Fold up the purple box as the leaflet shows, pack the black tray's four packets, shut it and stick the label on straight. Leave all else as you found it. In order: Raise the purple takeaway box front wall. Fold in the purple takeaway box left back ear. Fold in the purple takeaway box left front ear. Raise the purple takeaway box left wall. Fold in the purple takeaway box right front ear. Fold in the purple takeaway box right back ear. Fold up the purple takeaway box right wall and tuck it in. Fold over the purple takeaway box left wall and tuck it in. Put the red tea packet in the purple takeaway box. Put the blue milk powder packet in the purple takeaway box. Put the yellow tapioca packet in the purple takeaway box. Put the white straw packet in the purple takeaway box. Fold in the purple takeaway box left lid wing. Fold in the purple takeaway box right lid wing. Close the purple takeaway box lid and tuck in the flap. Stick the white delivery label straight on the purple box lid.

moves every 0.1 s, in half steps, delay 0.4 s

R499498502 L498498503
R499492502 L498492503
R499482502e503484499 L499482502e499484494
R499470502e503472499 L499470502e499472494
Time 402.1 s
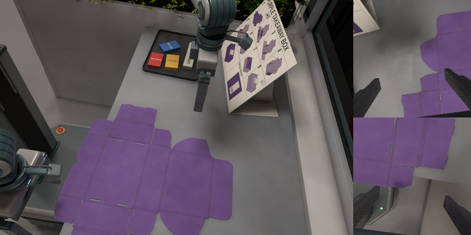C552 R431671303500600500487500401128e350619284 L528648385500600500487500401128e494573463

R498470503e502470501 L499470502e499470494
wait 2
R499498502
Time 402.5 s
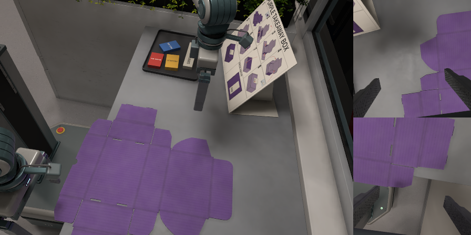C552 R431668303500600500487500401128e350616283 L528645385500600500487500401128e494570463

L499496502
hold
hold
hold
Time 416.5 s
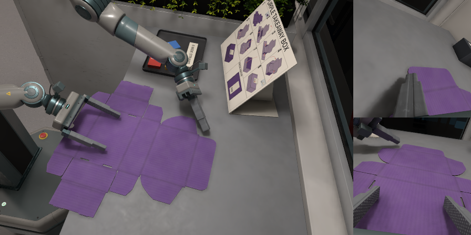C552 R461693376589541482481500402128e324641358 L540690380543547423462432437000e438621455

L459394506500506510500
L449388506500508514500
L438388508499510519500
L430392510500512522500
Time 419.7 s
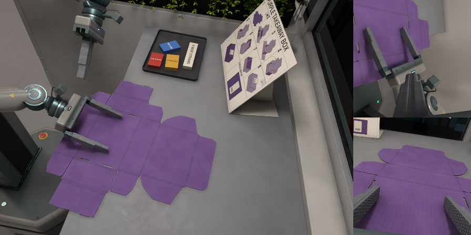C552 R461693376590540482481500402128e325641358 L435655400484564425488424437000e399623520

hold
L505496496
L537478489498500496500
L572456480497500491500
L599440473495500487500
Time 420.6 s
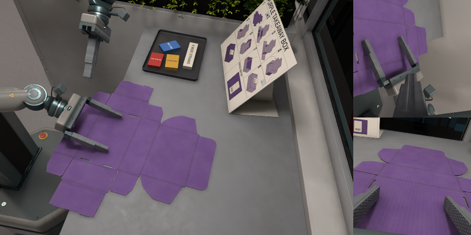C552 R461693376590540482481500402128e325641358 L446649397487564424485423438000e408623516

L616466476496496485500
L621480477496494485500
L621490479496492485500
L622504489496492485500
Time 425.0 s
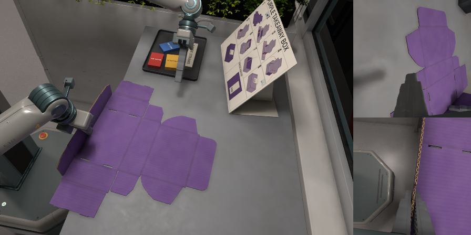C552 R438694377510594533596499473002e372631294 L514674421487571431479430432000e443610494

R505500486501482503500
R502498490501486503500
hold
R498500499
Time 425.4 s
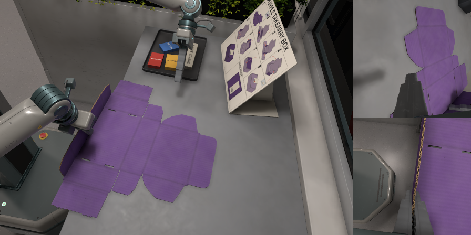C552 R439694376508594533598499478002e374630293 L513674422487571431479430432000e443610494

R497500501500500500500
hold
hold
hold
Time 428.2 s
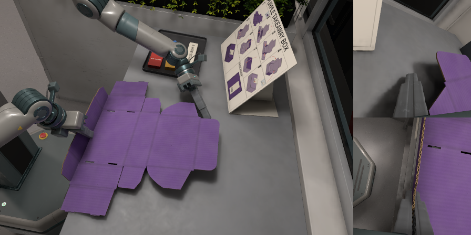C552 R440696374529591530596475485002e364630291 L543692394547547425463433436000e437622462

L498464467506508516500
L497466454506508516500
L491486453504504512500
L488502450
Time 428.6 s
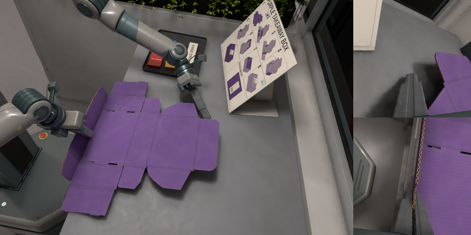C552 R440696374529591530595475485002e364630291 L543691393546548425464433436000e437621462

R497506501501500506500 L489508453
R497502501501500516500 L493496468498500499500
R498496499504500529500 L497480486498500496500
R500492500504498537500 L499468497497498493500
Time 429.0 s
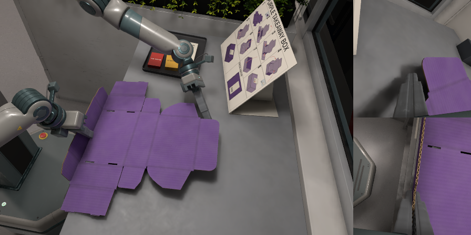C552 R440696374529591530596475485002e364630291 L542688384539553425467432435000e441619459

R502488501505498538500 L500468500496498492500
L497476501
R498492503501498513500
hold
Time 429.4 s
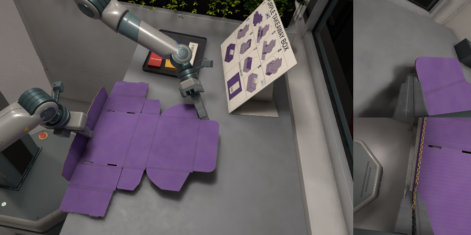C552 R440695374516593532598489484002e371629291 L541686380540551424466431435000e440620458

hold
hold
hold
hold
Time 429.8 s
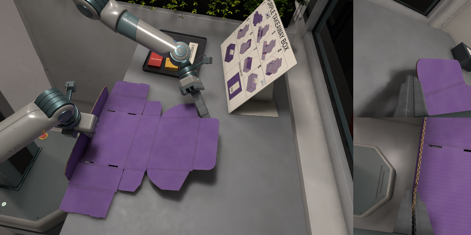C552 R440694374506594534599499483002e376628291 L541683380542549424465431436000e438621460

hold
R499498502
hold
hold
R497500501497498486500 L498498496
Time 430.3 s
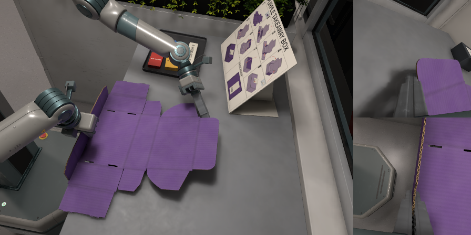C552 R440694374506594534599500483002e376628291 L542683380542549424465431436000e438621460

R496500502494498469500 L500496490
R493502503491498453500
R493500503492496445500
R493500503491496440500
R496500502490496437500
R495500504490496437500
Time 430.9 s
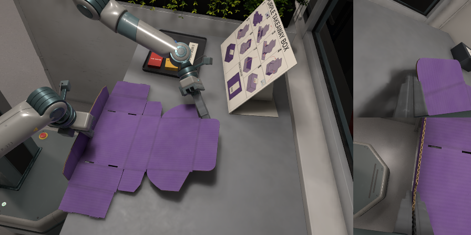C552 R440694374521593531597484482002e368630291 L542683379542549424465431436000e438621459

R495498504489496442527
R491496506493496461500
R485490504496496481500
R465462505
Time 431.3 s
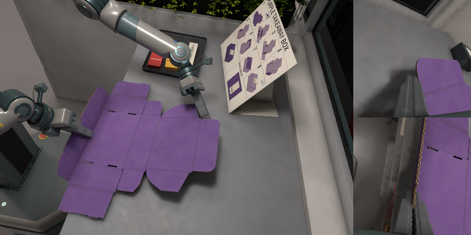C552 R440695374558577524581443485002e349632292 L542683379542550424465431436000e439620459

R438432508
R423410513503502499500
R426404512508510498500
R460414509525530495500
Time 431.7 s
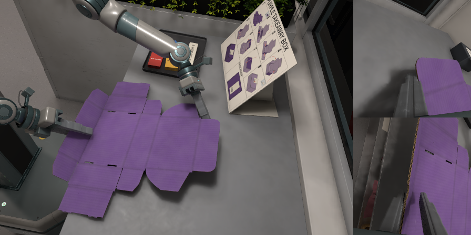C552 R435691375567570524574433488029e338632295 L542683379542549424465431436000e439620459

R498426506543552494510
R525442503555566494500
R537456499559570495500
R547480496558572497500 L499498502
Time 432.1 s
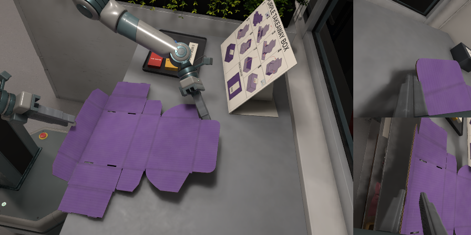C552 R425676377570568523572434479029e325630295 L542683378542549424465431436000e439620459

R556502497557572498500
R561518496556574500500
R563522497555572502540
R564526496555572502540
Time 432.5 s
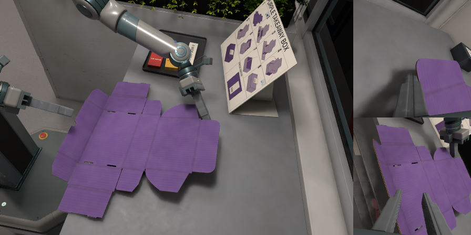C552 R433668377580558512546452426039e311633314 L542683379542549424465431436000e439620458

R569532495553568498540
R577552490540552484540
R581570488524534475534e549504590
R566578490511516474500e551512535
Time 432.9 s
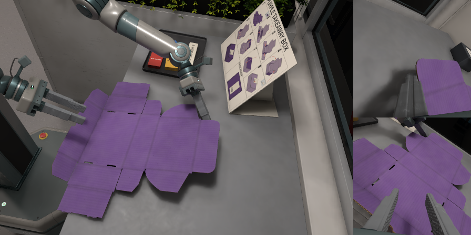C552 R443672376582557497511479403080e309636346 L542683379542549424465431436000e439620458

R548572494504506481500e547516506
R528568498499500487500e538514497
R518562498498500492500e536512491
R507542500e525508488
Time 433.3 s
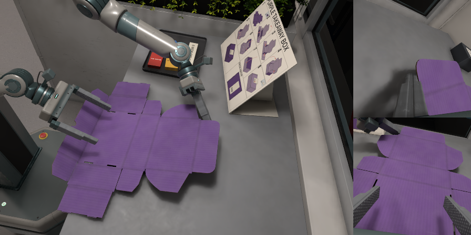C552 R458685374587547486484500401128e316637365 L542683379542549424465431436000e439620458

R501522498e512506489
hold
hold
hold
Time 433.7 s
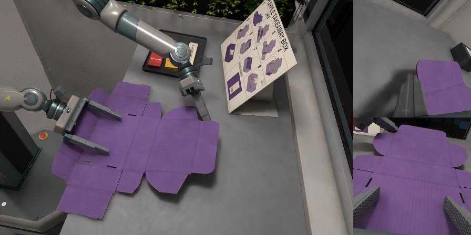C552 R462693373590541485484500401128e322639365 L542683379542549424465431436000e439620458

L488472489499506502500e501498520
L472442481499510504500
L456414486500512507500
L443400497502510511500
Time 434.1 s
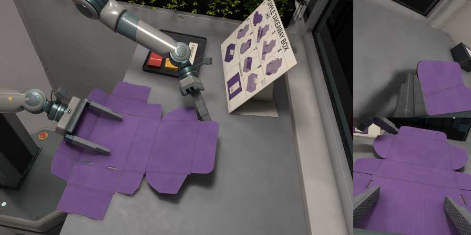C552 R462693374590541485484500401128e323639365 L542683379542549424465431436000e439620458

L434394508501510516500
L427394510499510519500
L422400511499510519500
L416406512499510519500
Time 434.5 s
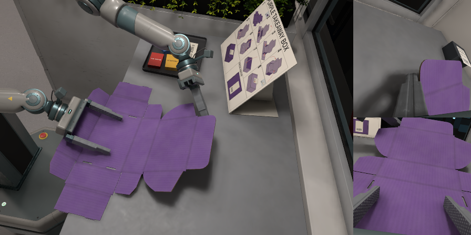C552 R462693374590540485484500401128e323639365 L536670378535551422464430438000e437621469

L408416514499510519500
L399424515499510519500
L392434515500510517500
L387442516500510517500
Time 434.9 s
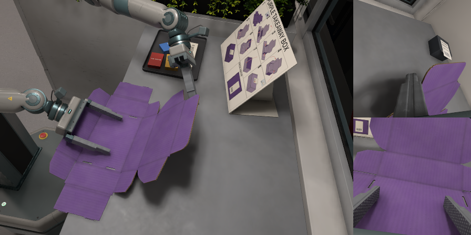C552 R462693374590540485484500401128e323639365 L522653380525556421469427439000e436620482

L383454518500510517500
L380466519501510516500
L378478518503510517500
L375490518503508517500
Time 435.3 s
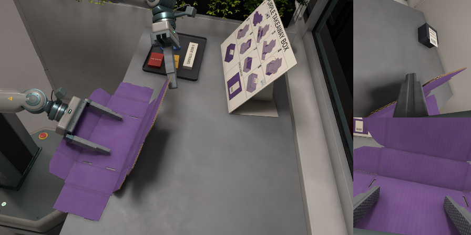C552 R462693374590541485484500401128e323639365 L503641384515559420474425440000e432620493

L375504518503508517500
L377514519503508517500
L380526519503510517500
L383536518503510517500
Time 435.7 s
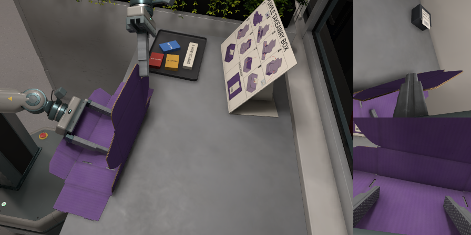C552 R462693374590541485484500401128e323639365 L478636389504562421479424439000e425621502

L387548519503510517500
L391558517503508517500
L395566518504508515500
L410562513505508513500
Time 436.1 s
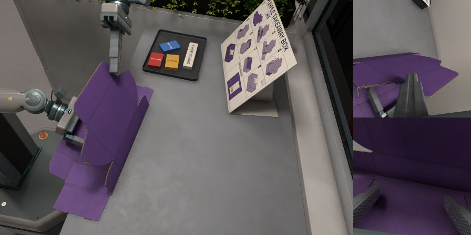C552 R462693374590541485484500401128e323639365 L457641393494563423484423438000e415623510

L472524502504504505500
L541478490499498494500
L590446482496494488500
L607436479496492485500
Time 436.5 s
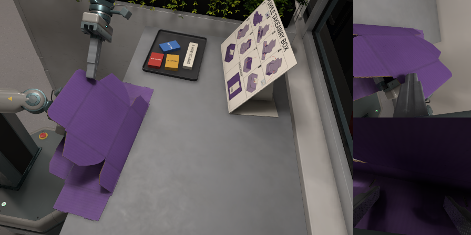C552 R462693374590540485484500401128e323639365 L439653396485564425488423437000e403624516

L609438480496492485500
L610442479496492485500
L613454481496492485500
L616466483496492485500
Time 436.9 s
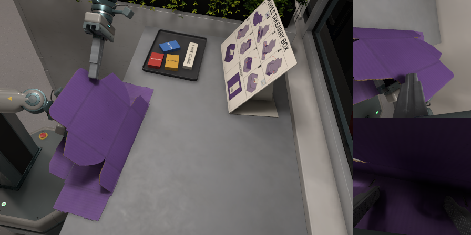C552 R462693374590540485484500401128e323639365 L452645394491564423485423438000e411623512

L620480485497492483500
L622492489497492483500e543492462
L622504499497492483500e537494465
L620514510496492485500
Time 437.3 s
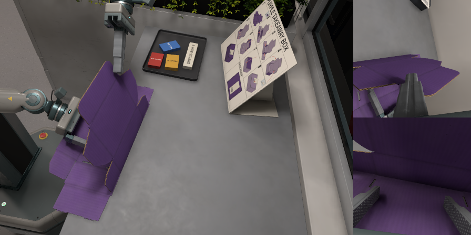C552 R462693374590540485484500401128e323639365 L472637391500562421481423439000e422620506

L615526524497492486500
L610532535497492486500
L602540553499492487500
L588540563499494487500
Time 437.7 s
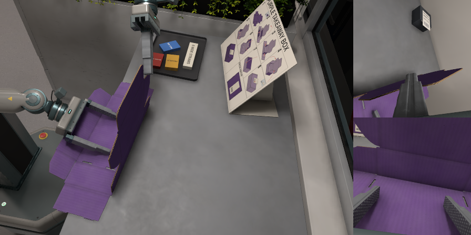C552 R462693374590540485484500401128e323639365 L498637390510559420475423441000e429619500

L556528549
hold
L505502503
hold
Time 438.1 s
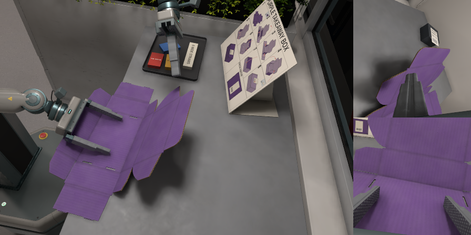C552 R462693374590540485484500401128e323639365 L516644400517557419472424441000e433617499

hold
hold
hold
R488480492500506510460 L504504515
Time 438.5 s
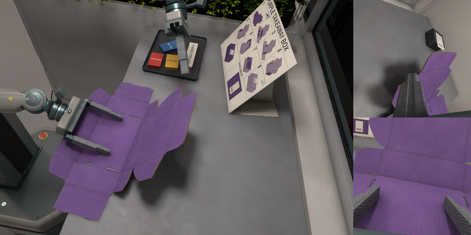C552 R462693374590540485484500401128e323639365 L517645401518557420471425441000e433616499

R476446488500512517460 L508508530
R459412496494504523460 L513510541
R435408509486490527462e463494452 L510510541
R417418515473472528500e460496421 L509512540502500501500
R414432516462458523500 L507516539
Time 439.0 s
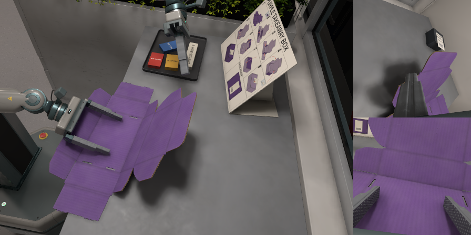C552 R461691373589543483481500402101e321639365 L518646403518557420471425440000e433616500

R419452512454446514500 L504524537504502505500
R428468509448436505500 L500530534505504506500
R432478507446432501500 L496534527508506510500
R433482505445432498508 L491536520508506510500
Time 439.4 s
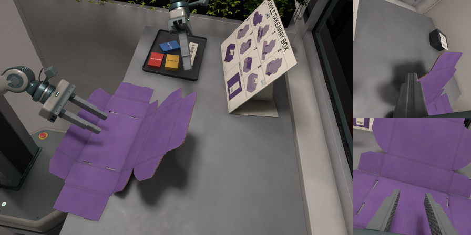C552 R450675375582555485491487401050e314638353 L520648411518557420472425440000e433615503

R435488506445432498500 L486538513508506513500
R439498507446432501500e534478363 L484538509508508513500
R452522506443434505500e558484375 L483536507509508511500
R467546502445436508500e576488394 L484536509509508511500
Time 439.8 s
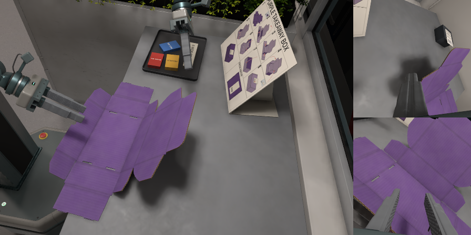C552 R436669377582557499529456415050e310635328 L521654417513560421474426439000e434613503

R493568495454448507500e581496422 L485536507509506511500
R517580493465460505500e580502448 L485536507508508513500
R537588489481476504500 L483536507510508514500
R548588487 L483534507508508513500
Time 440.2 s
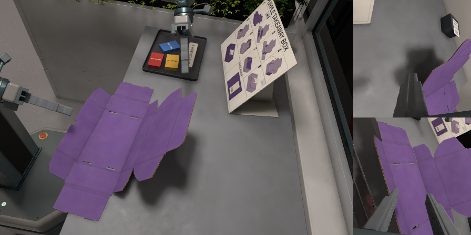C552 R426671378579560512559433454058e317632305 L518661418505565424476427436000e437612501

R545588487 L483534507509508511500
R537582489501500506487 L483534507509506511500
R522550493504502522500 L489520505507504507500
R512514496510502541491
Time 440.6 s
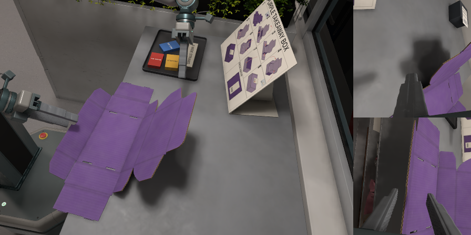C552 R430685377573566517568429483058e329633299 L516668420496569428479429433000e440611497

R506490499513500555500
R506484499514498561488
R507484497513498562500
R508486498514498564490
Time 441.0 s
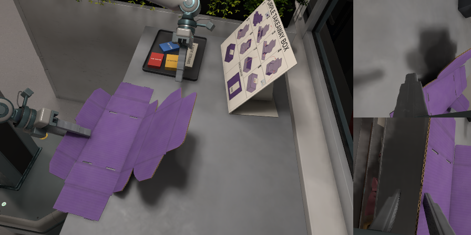C552 R437698375568571518573435481035e339634298 L514673421489572431481430431000e442610495

R511488498516500562490 L497498501
R511490498515500559493
R508492498510500541486
R506494499
